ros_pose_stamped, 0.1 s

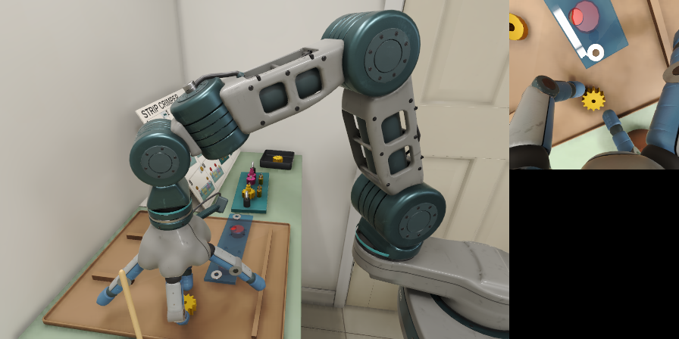R 558 134 833, 0 0 -100, -31 95 0, 44, tips 0 -31 158, 124 0 138, 0 32 157, -124 0 138. Base. Camera 377 440 1232, 18 -88 -44, -98 -20 0
pose: {position: {x: 0.5584, y: 0.1336, z: 0.8332}, orientation: {x: 0.156, y: -0.988, z: 0.000, w: 0.001}}
gripper: {position: 0.0440}
thumb: {thumb_x: 0.0000, thumb_y: -0.0312, thumb_z: 0.1578}
index: {index_x: 0.1238, index_y: 0.0000, index_z: 0.1378}
middle: {middle_x: 0.0000, middle_y: 0.0318, middle_z: 0.1575}
ring: {ring_x: -0.1237, ring_y: 0.0000, ring_z: 0.1385}
base: {forward: 0.0000, left: 0.0000, turn_left: 0.000}

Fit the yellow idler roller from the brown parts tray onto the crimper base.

pose: {position: {x: 0.5585, y: 0.1337, z: 0.8250}, orientation: {x: 0.153, y: -0.988, z: 0.001, w: 0.001}}
gripper: {position: 0.0418}
thumb: {thumb_x: 0.0000, thumb_y: -0.0282, thumb_z: 0.1578}
index: {index_x: 0.1239, index_y: 0.0000, index_z: 0.1378}
middle: {middle_x: 0.0000, middle_y: 0.0289, middle_z: 0.1575}
ring: {ring_x: -0.1240, ring_y: 0.0000, ring_z: 0.1386}
